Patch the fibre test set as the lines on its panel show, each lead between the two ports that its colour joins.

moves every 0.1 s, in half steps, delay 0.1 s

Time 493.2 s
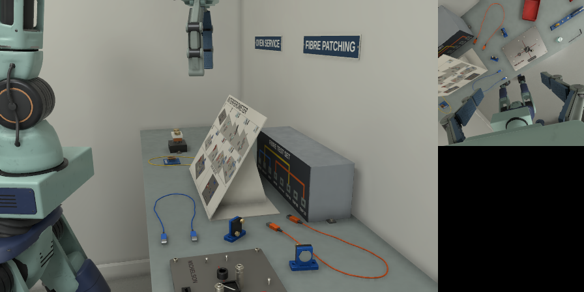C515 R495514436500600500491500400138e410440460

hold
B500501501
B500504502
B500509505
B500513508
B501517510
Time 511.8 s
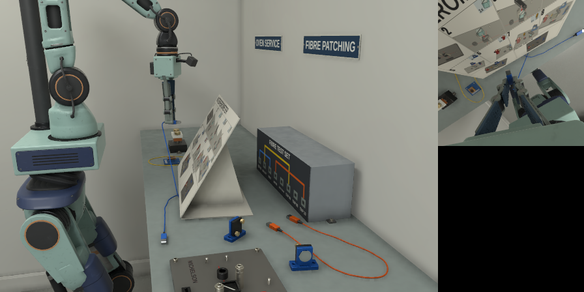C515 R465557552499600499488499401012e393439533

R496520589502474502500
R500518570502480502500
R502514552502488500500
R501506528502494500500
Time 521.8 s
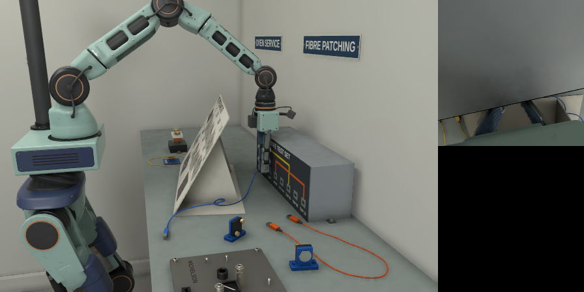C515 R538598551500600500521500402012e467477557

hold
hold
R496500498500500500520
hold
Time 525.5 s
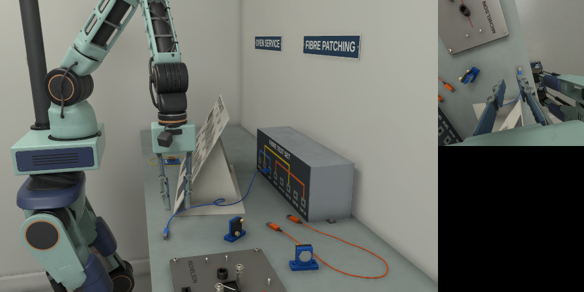C515 R475589464500600500401500487032e452459524

R464508488498518500500
R479504494500510502500
R494500497
R500500498
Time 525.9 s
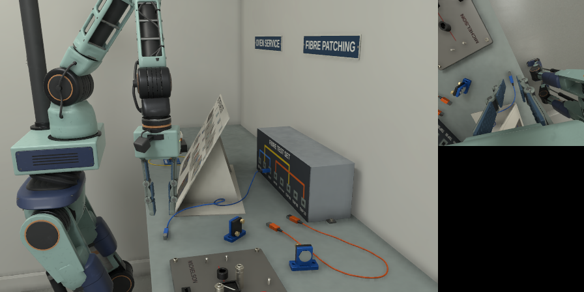C515 R468591462500600500400500499032e451459522

hold
hold
R503506506499500506488
R507512509499500512500
R512520515500500518500
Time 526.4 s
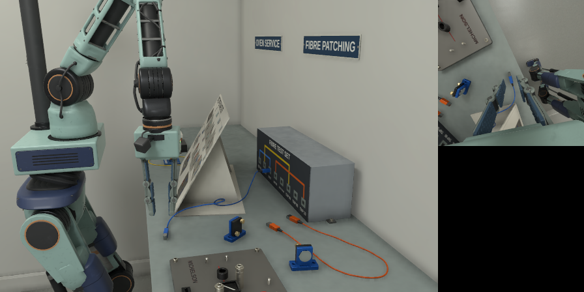C515 R468591462498600500400498499030e452460522

R512526517499500522500e556548532
R510534519499500524500
R508540519499498524500
R502542514500500518500
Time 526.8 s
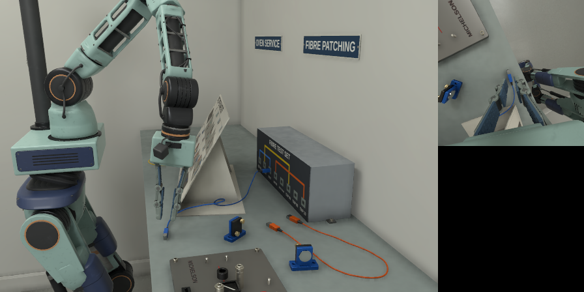C515 R471597466482598500402482499020e463469528

R497538508501500510500
R494530503500500504500
R496520500
R498510500
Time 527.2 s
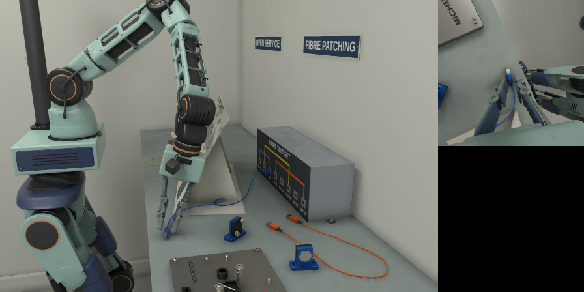C515 R470605468472596500404472498020e470478530

R498504500500500500500
hold
R500502500500500500489
hold
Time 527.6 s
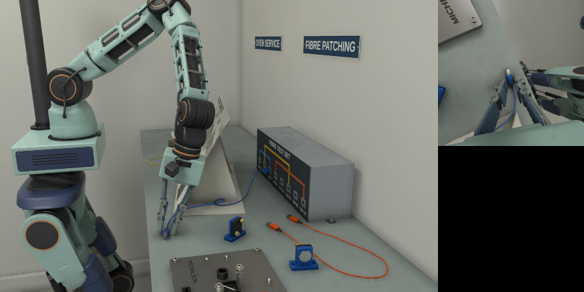C515 R470606468473596499404473499020e471478529

hold
hold
hold
R500500500500500500497
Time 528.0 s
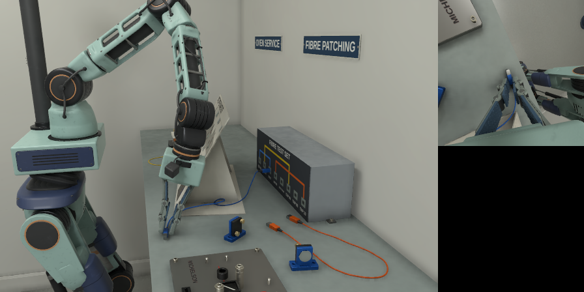C515 R470607468473596500404473499011e471478529

hold
hold
hold
R498500500499500494500
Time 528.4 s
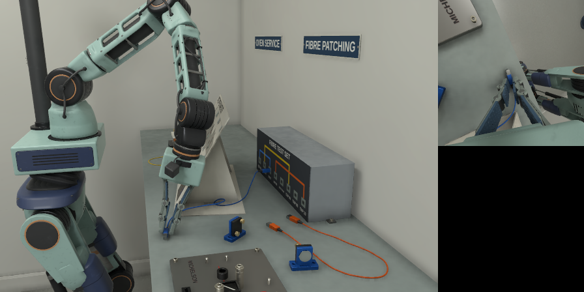C515 R470606468473596500404473499010e471478529

R496500500500500486500
R494500501501500478500
R494500499501500472500
R494500499500500466500
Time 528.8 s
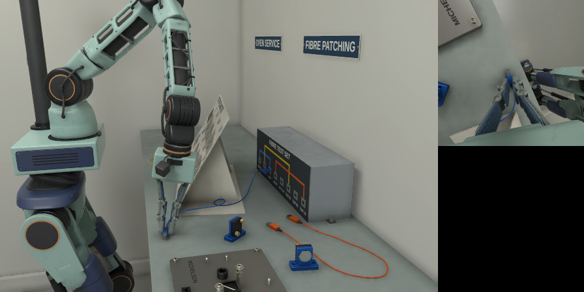C515 R469606468485599500401485499009e466473526

R494500499500500464500
R494498499502500464500
R492498499502500464500
R492500499500500462500e407472412
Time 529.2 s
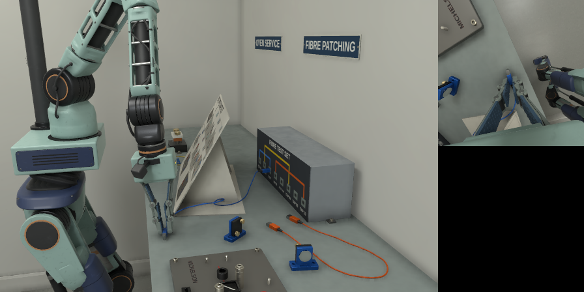C515 R468606468513599500401513499009e451461512

R492500499500500464500
R492500499502498464500
R494500499502498464500
R494500497500500466500
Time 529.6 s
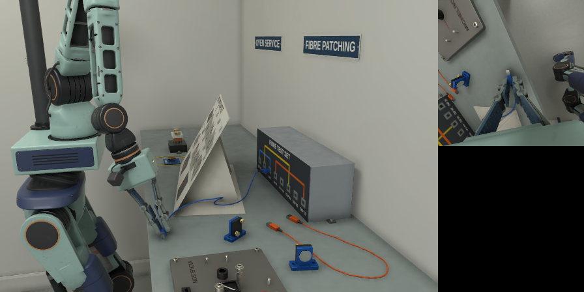C515 R466606468539592501408539499009e433458494

R496500496499500470500
R496500498499500478500
R496498498500500484510
R496498500
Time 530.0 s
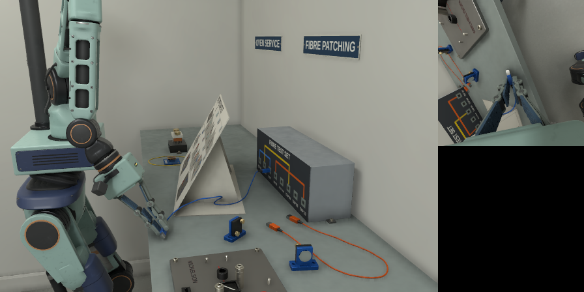C515 R465606468557582501418557499009e430462485

R494498501
R494498501
R492498501
R492496499
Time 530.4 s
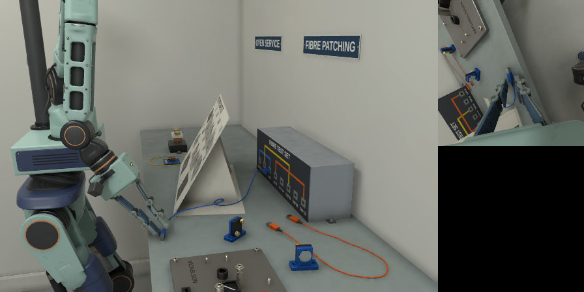C515 R464606468559581501419559499019e429463483

R492492499
R496484496501500506500
R502474496499500512512
R506472495500498520500
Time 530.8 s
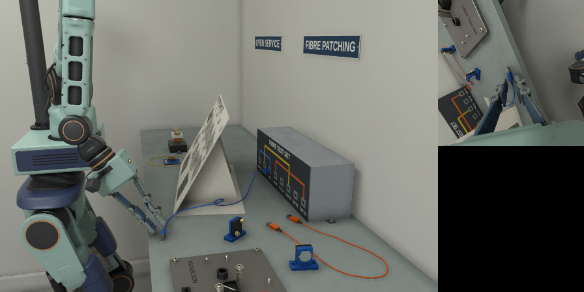C515 R462603467556583501417556499019e427460485

R507472495501498528500
R509474491500500534500
R511476487498502536500e530480569
R513478486498502536500e552494568
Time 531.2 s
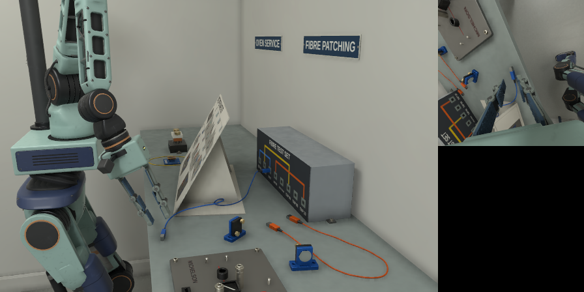C515 R464597466537593501407537498031e427453499

R513480488500500538500
R509482489500500536500
R505486489500502532500
R503490494499502524500
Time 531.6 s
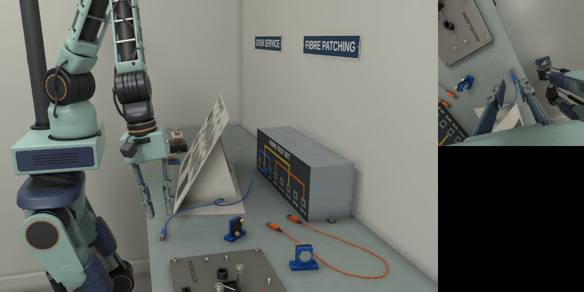C515 R467592463511599500401511498031e439453512

R504494496498500516500
R502496498499500510500
hold
hold
